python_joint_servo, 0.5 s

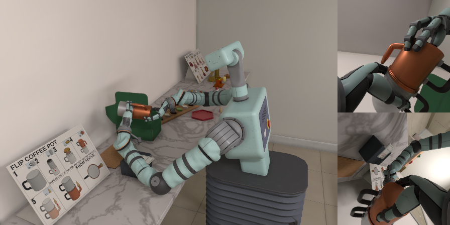R joints 66 45 -44 124 52 -49 -49, 533 25 248, 93 35 -8, -36 90 -25, 73, tips 15 -1 105, 20 87 105, 2 82 106. L joints 51 32 -23 82 -16 47 41, 615 58 267, 49 -87 3, 16 6 -98, 70, tips 14 0 106, 18 -83 106, 4 -82 105. Torso joints 173. Base. Camera -120 1182 832, 38 -83 -40, -91 -40 -3
right.servo_j([1.159, 0.794, -0.760, 2.168, 0.906, -0.854, -0.862])
right.gripper.move(0.073)
right.move_thumb(0.015, -0.001, 0.105)
right.move_index(0.020, 0.087, 0.105)
right.move_middle(0.002, 0.082, 0.106)
left.servo_j([0.892, 0.562, -0.408, 1.440, -0.286, 0.813, 0.714])
left.gripper.move(0.070)
left.move_thumb(0.014, 0.000, 0.106)
left.move_index(0.018, -0.083, 0.106)
left.move_middle(0.004, -0.082, 0.105)
torso.move(0.173)
base.move(0.000, 0.000, 0.000)

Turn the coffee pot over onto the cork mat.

right.servo_j([1.132, 0.809, -0.748, 2.231, 0.890, -0.890, -0.822])
right.gripper.move(0.081)
right.move_thumb(0.013, -0.015, 0.101)
right.move_index(0.018, 0.099, 0.099)
right.move_middle(0.003, 0.091, 0.104)
left.servo_j([0.892, 0.563, -0.408, 1.442, -0.286, 0.811, 0.713])
left.gripper.move(0.055)
left.move_thumb(0.016, -0.043, 0.100)
left.move_index(0.018, -0.059, 0.108)
left.move_middle(0.004, -0.067, 0.104)
